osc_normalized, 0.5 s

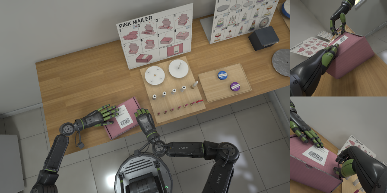R 502 -137 96, 53 10 -84, 83 13 54, 17, tips 15 30 125, 21 62 125, 4 63 125, -13 63 121, -27 65 109. L 549 51 24, 7 -37 -92, -13 92 -38, 30, tips 55 -104 74, 27 -144 97, 4 -154 101, -18 -145 98, -40 -123 85. Base. Camera 386 -142 1050, 22 -6 -97, -30 -95 0

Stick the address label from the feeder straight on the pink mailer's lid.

[0.011, -0.018, 0.195, 0.001, 0.004, 0.000, 0.39, 0.000, 0.000, 0.000, 0.000, 0.000, 0.000, 0.000, 0.006, 0.000, 0.000, 0.000, 0.000, 0.001, 0.011, 0.000, 0.005, 0.016, 0.198, 0.001, 0.004, 0.000, 0.46, 0.000, 0.000, 0.000, 0.002, 0.008, -0.002, -0.002, 0.008, 0.007, 0.011, 0.003, 0.001, 0.000, 0.000, 0.000, 0.000, 0.000, 0.000]
